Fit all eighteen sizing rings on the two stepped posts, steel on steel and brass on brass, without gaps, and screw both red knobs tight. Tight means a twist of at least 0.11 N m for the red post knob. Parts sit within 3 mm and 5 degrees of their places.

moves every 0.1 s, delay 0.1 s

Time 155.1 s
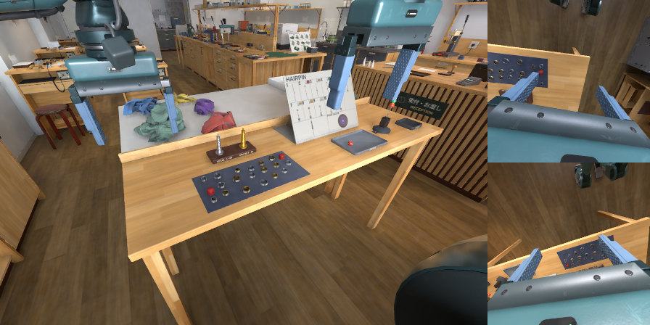C536 R549528333500600500407500464110e603493285 L454546334500600499406500465110e411502273

hold
B500499500
B501497500
B503494500
B504491500
B505488500
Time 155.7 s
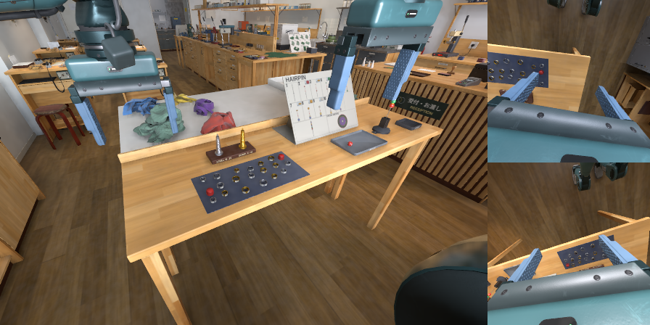C536 R549528333500600500407500464110e603493285 L454546334500600499406500465110e411502273

B506486500
B507483500
B508480500
B509477500
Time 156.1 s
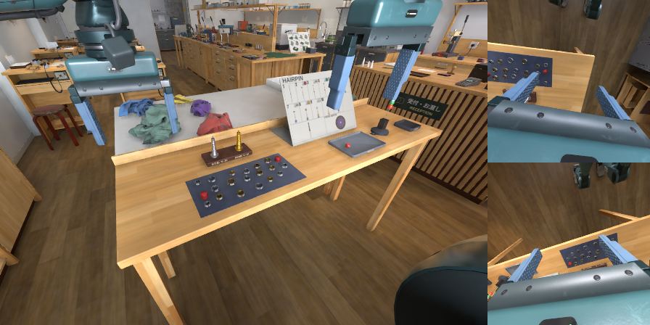C536 R549528333500600500407500464110e603493286 L454546334500600499406500465110e412502273

B511474500
B512472500
B512470500
B513468500
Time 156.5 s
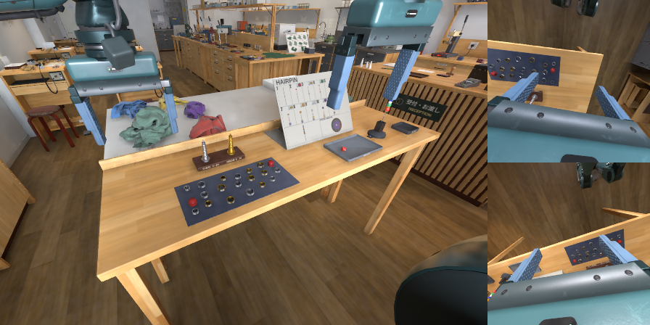C536 R549528333500600500407500464110e603493285 L454546334500600499406500465110e411502273

B514467500
B515465500
B515463500
B516461501
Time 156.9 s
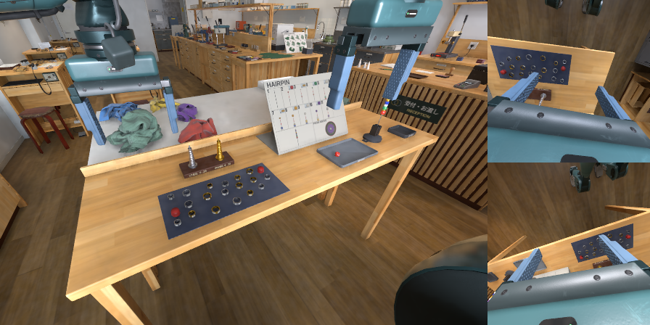C536 R549528333500600500407500464110e603493285 L454546334500600499406500465110e411502272

B516461501
B516460500
B517460500
B517459500
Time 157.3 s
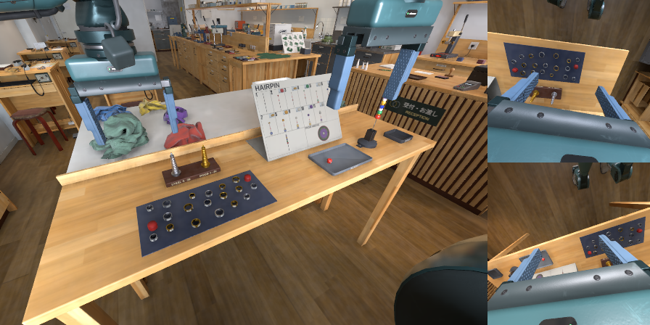C536 R549528333500600500407500464110e603493285 L454546334500600499406500465110e411502272

B517459500
B517458500
B517459500
B517459500
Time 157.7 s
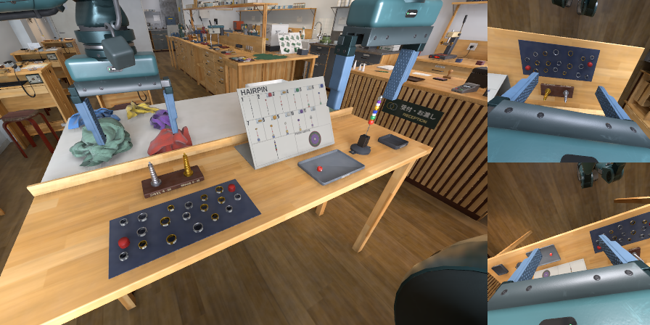C536 R549528333500600500407500464110e603493285 L454546334500600499406500465110e411502273

B517460500
B516461500
B516462500
B515463500
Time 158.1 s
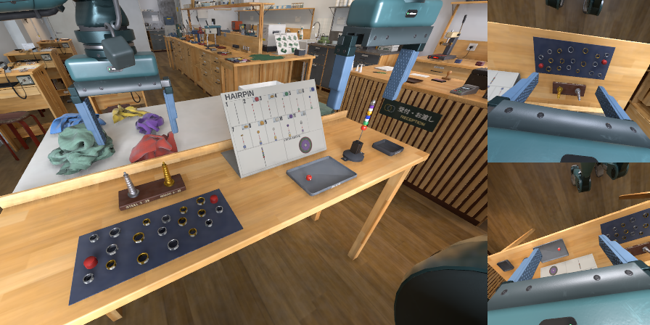C536 R549528333500600500407500464110e603493285 L454546334500600499406500465110e411502272

B515464500
B514466500
B513468500
B512471500
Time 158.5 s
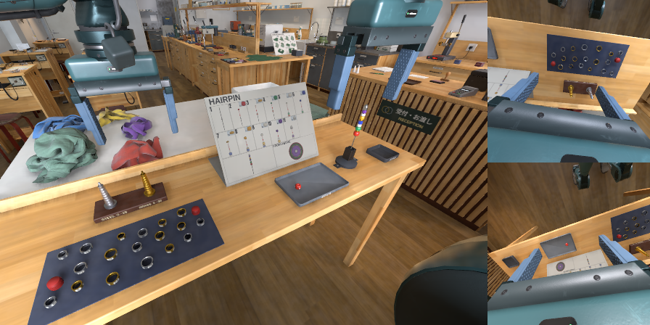C536 R549528333499600500407500464110e602493285 L454546334500600499406500465110e411502272

B512472501
B511475500
B509477500
B508480500
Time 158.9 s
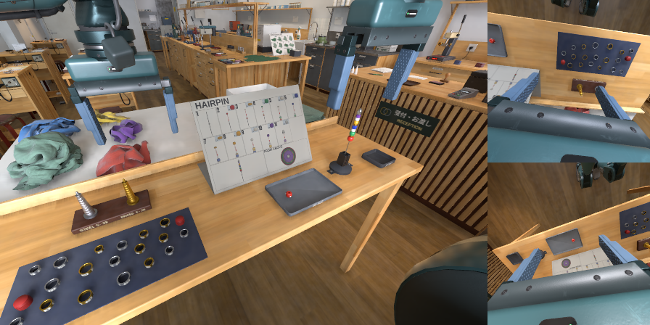C536 R549528333500600500407500464110e602493285 L454546334500600499406500465110e411502272

B507482500
B507485500
B505488500
B504491500
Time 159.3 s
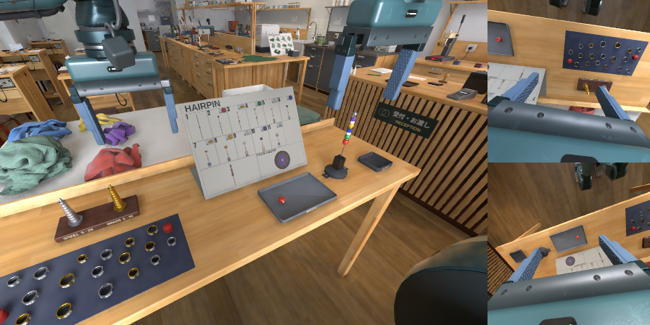C536 R549528333500600500407500464110e602493285 L454546334500600499406500465110e411502272

B502493500
hold
hold
hold
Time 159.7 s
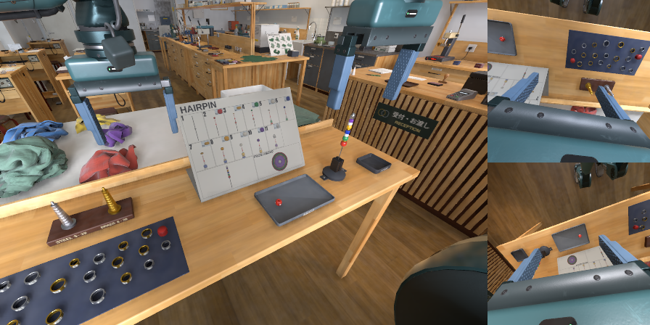C536 R549528333499600500407500464110e602493285 L454546334500600499406500465110e411502272

hold
hold
L499500500
L494502496
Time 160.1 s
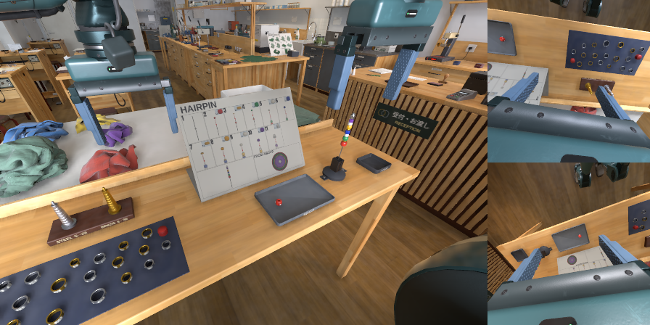C536 R549528333500600500407500464110e603493285 L454546334500600499406500465110e411502272

L487505492
L477508488
L468511484
L460516479
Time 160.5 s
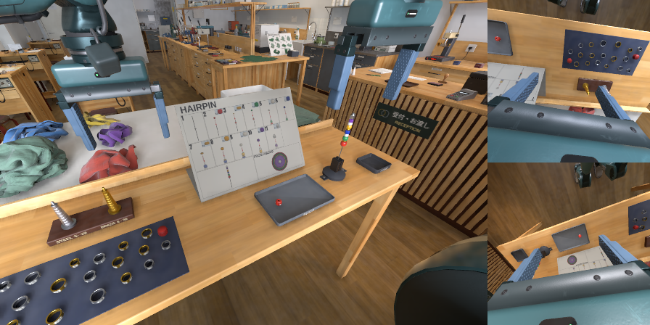C536 R549528333500600500407500464110e602493285 L449547331500600499406500465110e406503270

L457520476e462509471
L457525476e464512470
L458530478e467515471
L462536480
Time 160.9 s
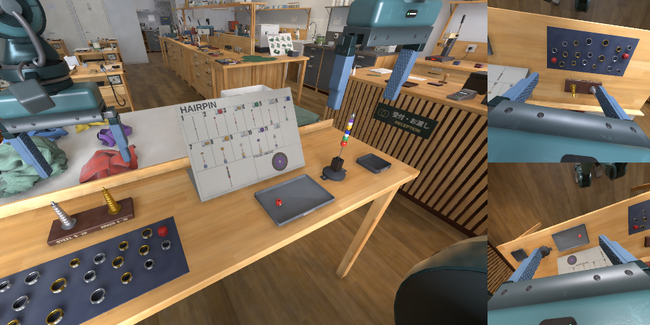C536 R549528333499600500407500464110e603493285 L431556322500600500406500465110e390507259

L466540482
L473539485500501501500
L479534488
L486525493
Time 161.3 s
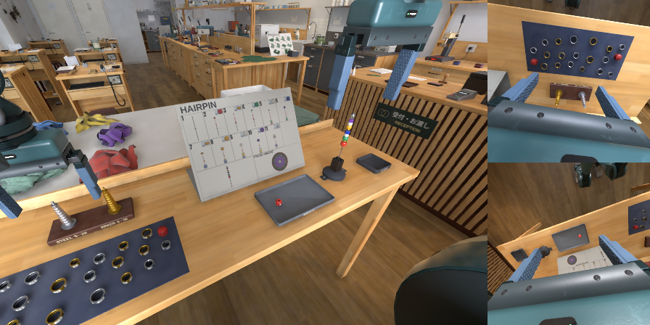C536 R549528333500600500407500464110e603493285 L417571314500600500406500466110e379515249

L491517495
L496508498
L499503499
hold
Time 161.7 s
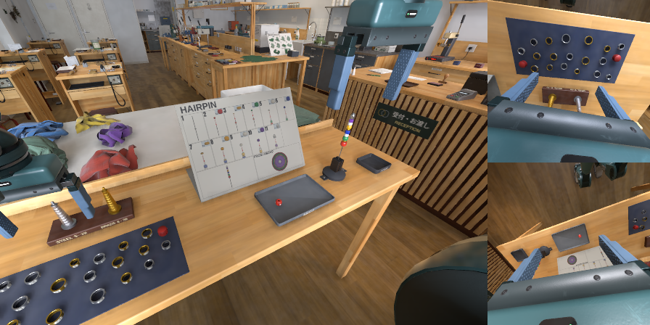C536 R549528333500600500407500464110e603493285 L413579312500600500406500466110e376519246

hold
L502505498500499500460
L505511494500498500460
L508520490500497500460e498502497
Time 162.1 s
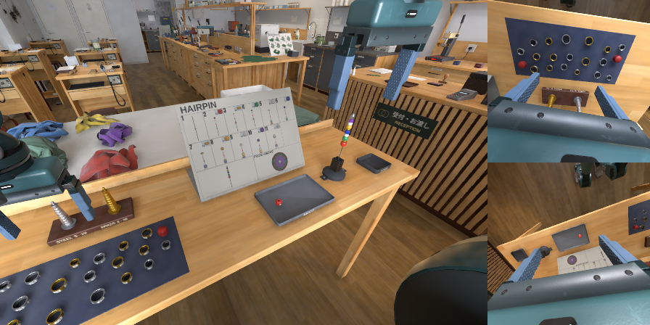C536 R549528333500600500407500464110e603493285 L413581311500600500406500465102e376520246

L511527486500496500460
L514533483500495500460
L517538480500495500460
L517541480500496499463
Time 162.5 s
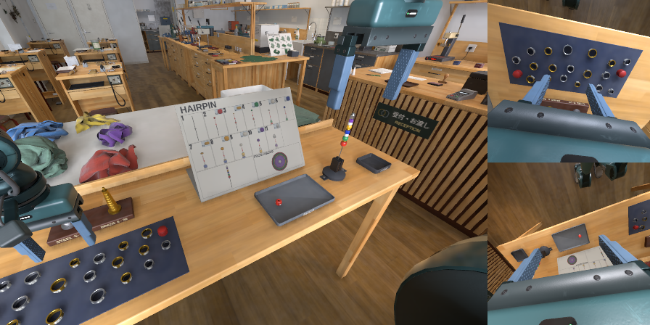C536 R549528333500600500407500464110e602493285 L418592305500600500409500459066e375522245

L516540481500496499500
L512537485500496500500
L508533490500496500500e501511507
L504525496500497500500
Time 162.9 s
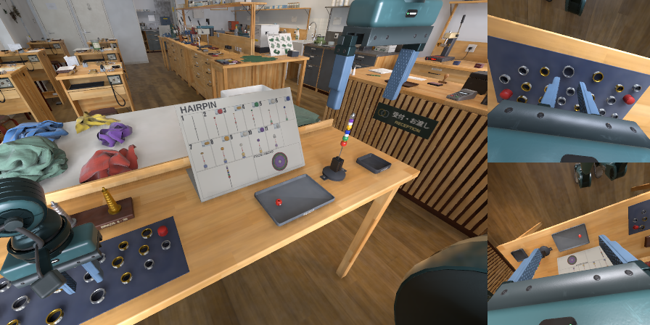C536 R549528333500600500407500464110e603493285 L424608298500600500411500454033e374528247

L501517499500497500500
L500508499
L500502500
hold
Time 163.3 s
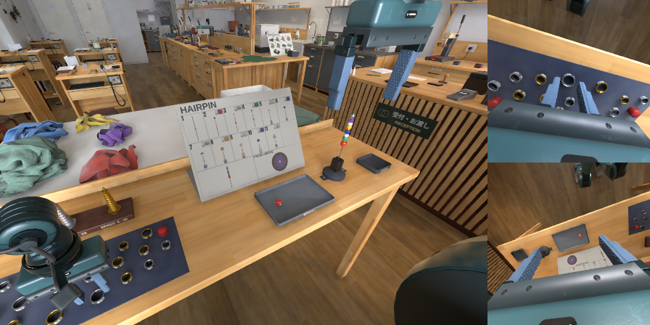C536 R549529333500600500407500464110e603493285 L425615297500600499413500451033e375531249

hold
L500506500
L500512500
L500512500
L500507500
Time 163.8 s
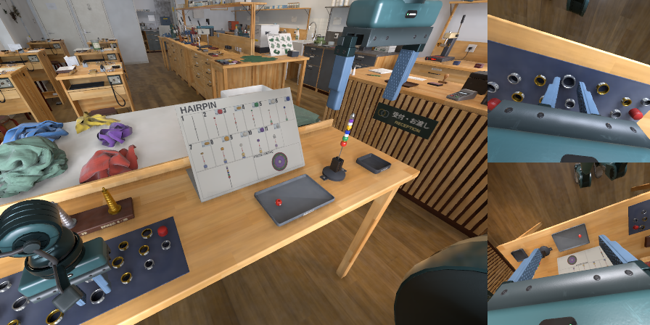C536 R549529333500600500407500464110e603493285 L425617297500600499413500451033e375533249

L500503500
hold
hold
hold
L500500500500500500487
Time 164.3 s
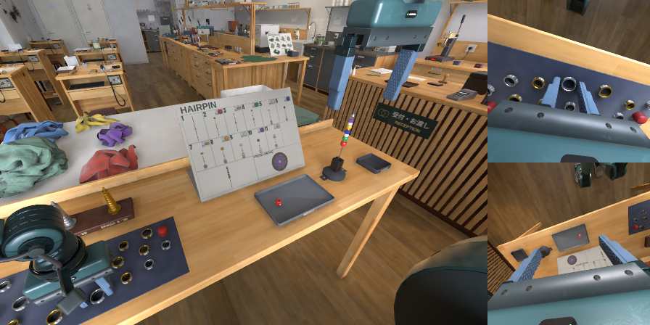C536 R549529333500600500407500464110e603493285 L425619297500600500413500451033e375534250

hold
hold
hold
L500496500
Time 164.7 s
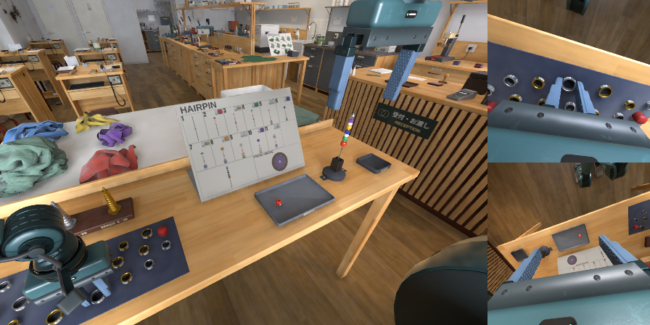C536 R549529333500600500407500464110e603493285 L425619297500600500413500451026e375534250

L500488500
L496479504501500500490
L488471511
L478469520
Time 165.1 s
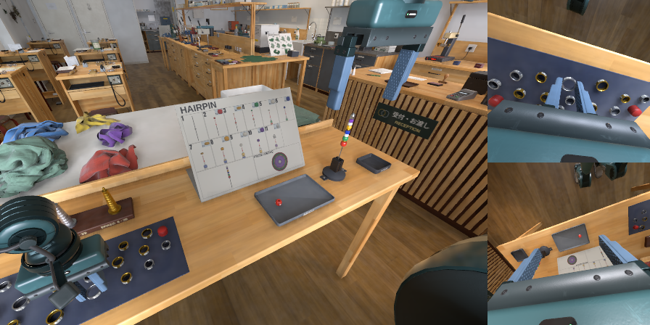C536 R549529333500600500407500464110e603493285 L424613298500600501413500451025e374532248

L470473529e502489499
L465477533
L464478534
L463477535500500500500
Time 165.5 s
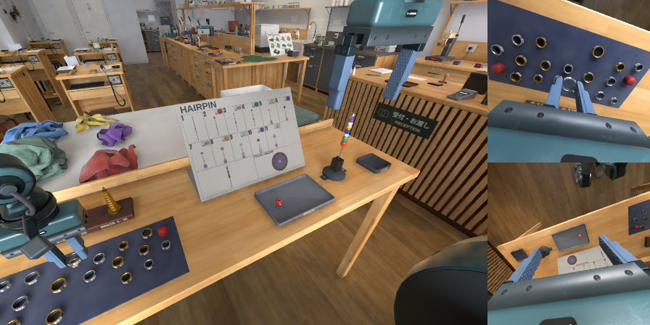C536 R549528333500600500407500464110e602493285 L411602310500600500413500451025e374527247

L463478535
L464480535
L464482536
L466486535e515499524
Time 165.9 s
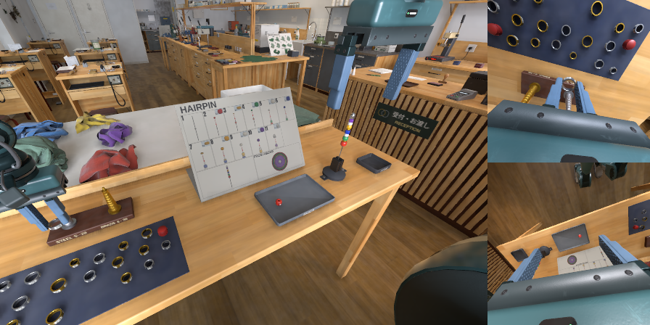C536 R549528333500600500407500464110e603493285 L396593325501600500413501451025e377527252

L470492532e517500527
L476497526e515504523
L484500519
L491501511
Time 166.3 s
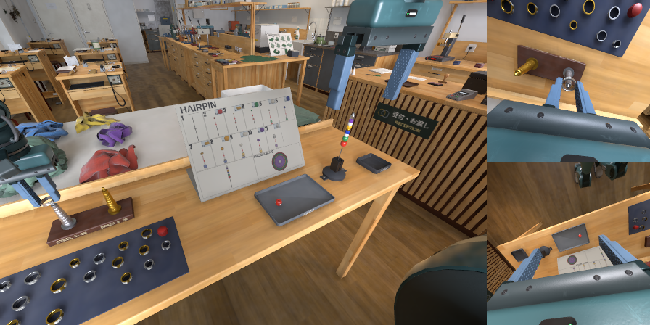C536 R549528333500600500407500464110e602493285 L385590338501600500413501451025e384527262

hold
hold
L499500500
hold
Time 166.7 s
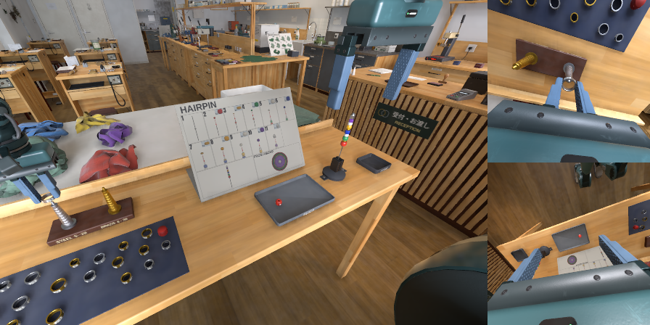C536 R549528333500600500407500464110e603493285 L383590340500600500413500451025e386528264

hold
L499508502
L498516503
L498526502
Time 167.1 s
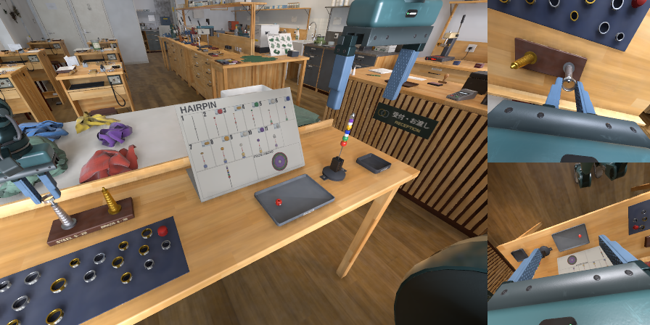C536 R549528333500600500407500464110e602493285 L383592340500600500413500451025e386529265

L499531501
L500534500
L500533500
L500528500
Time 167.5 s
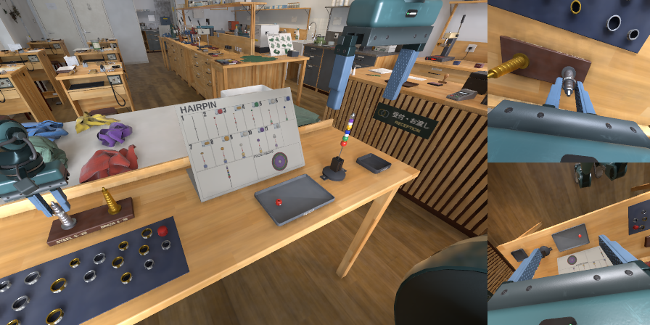C536 R549528333500600500407500464110e603493285 L383605341500600500413500451025e386535266

L500522501
L500514500
L500508500
L499505501
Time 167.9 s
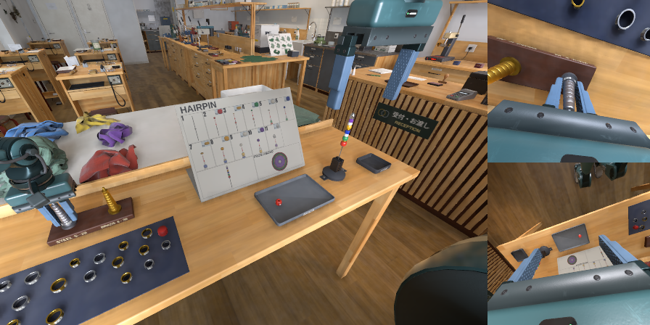C536 R549528333500600500407500464110e602493285 L383613341500600500413500451025e386540267

hold
hold
hold
L499500501500500501510
L499500501500500501507
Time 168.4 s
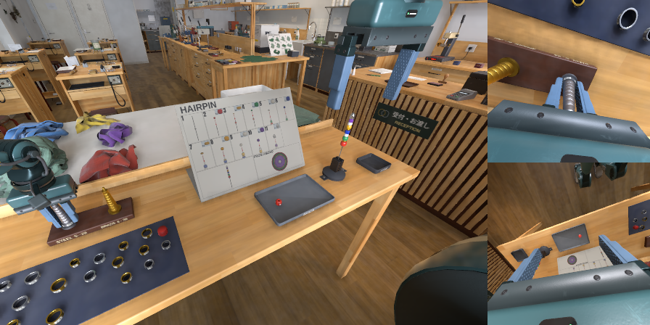C536 R549528333500600500407500464110e602493285 L383614340501600500413500451025e387541268

hold
hold
L501495499
L501489499
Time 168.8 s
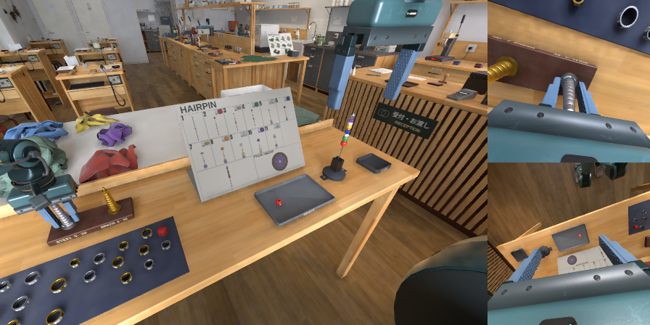C536 R549528333500600500407500464110e603493285 L383614341500600500413500451032e387540268

L504486493
L510487483
L515491470e480484472
L516496460e477485464
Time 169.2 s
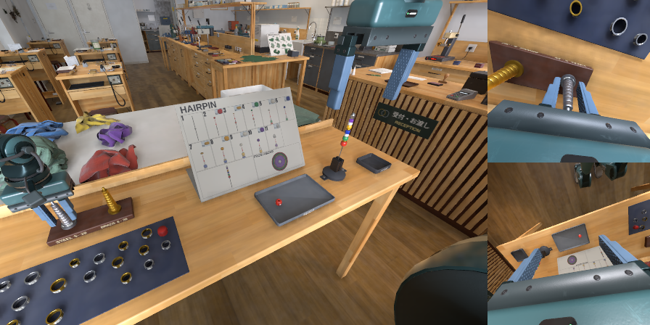C536 R549528333500600500407500464110e602493285 L385609337500600500413500451032e384537264

L510502453e477490461
L499506451
L490508455
L487510461
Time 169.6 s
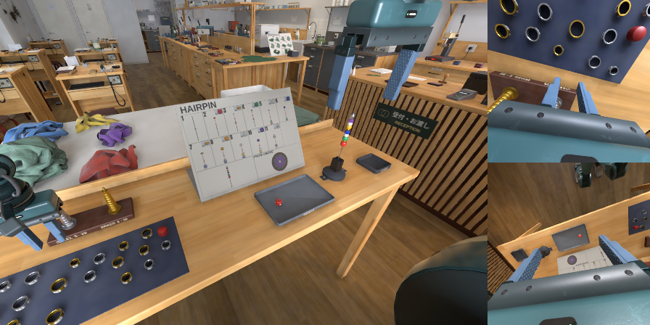C536 R549529333500600500407500464110e602493285 L388609319499600500413499451032e374532248

L490512472
L494513484
L497510493
hold
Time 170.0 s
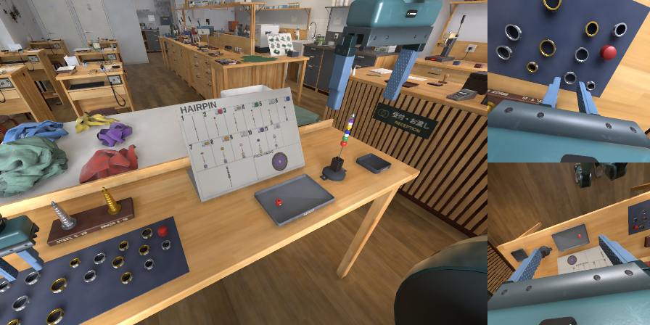C536 R549528333500600500407500464110e603493285 L384613307499600500413500451032e370534237

L500501500
hold
hold
L500506500
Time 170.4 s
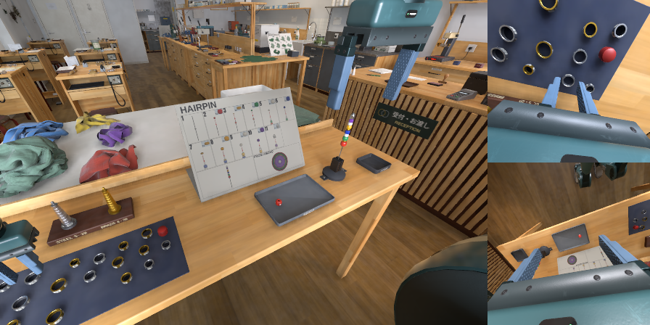C536 R549528333500600500407500464110e603493285 L383615307500600500413500451032e369535237

L500512501
L500512501
L500508500
L500503500
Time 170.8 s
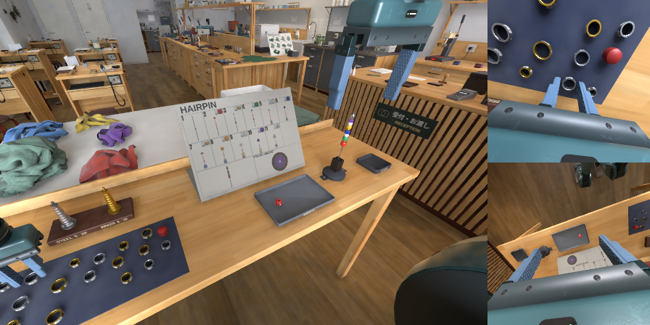C536 R549528333500600500407500464110e603493285 L384619307500600500413500451032e370536238

L500501500500500499500
hold
hold
L500500499500500500487
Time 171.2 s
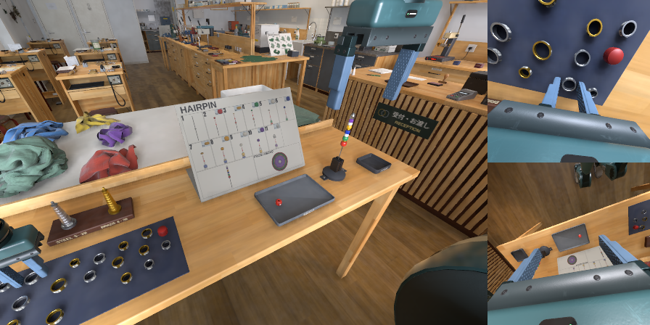C536 R549528333500600500407500464110e603493285 L384619307500600500413500451032e370537238

hold
L500500500
L500500501500500500491
L500499500
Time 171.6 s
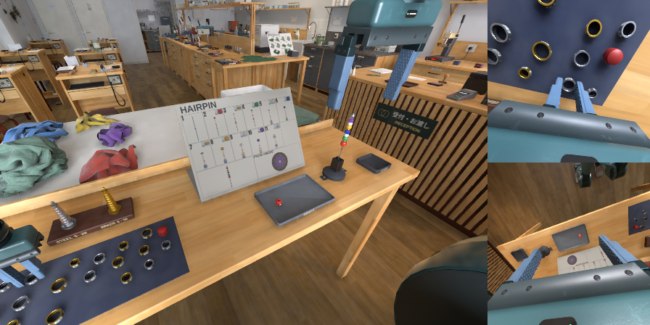C536 R549528333500600500407500464110e603493285 L384619307500600500413500451024e370537238

L500492500
L500482502
L501471509
L502463517e505484510
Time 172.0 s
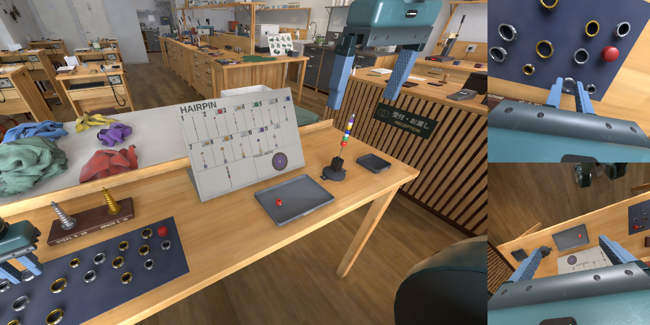C536 R549528333500600500407500464110e603493285 L384614307500600500413500451024e370536237

L502460528e509483519
L502461536e514483529
L502464542e518487535
L501467544
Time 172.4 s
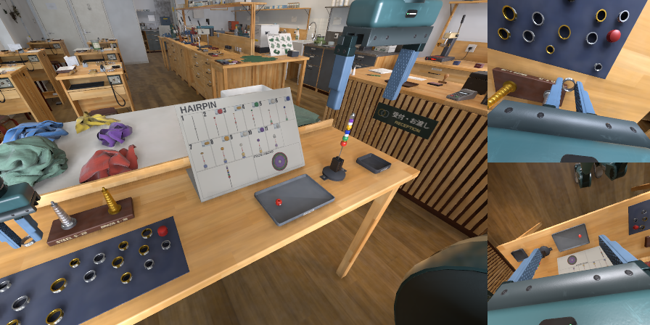C536 R549528333500600500407500464110e603493285 L384598320501600500413500451024e373529244

L498479542
L495490538
L495497529
L496499520501500501500
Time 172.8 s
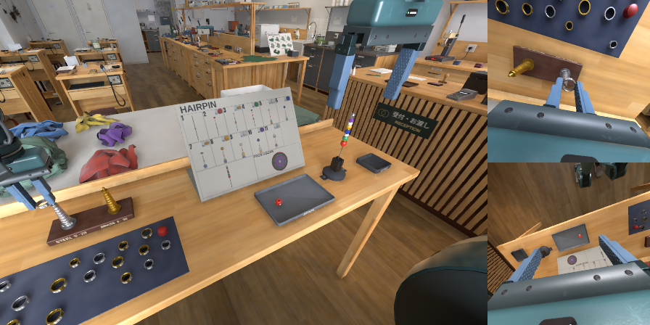C536 R549528333500600500407500464110e602493285 L384590337501600499413501451024e382527260

L497500510
hold
hold
hold
L500507500
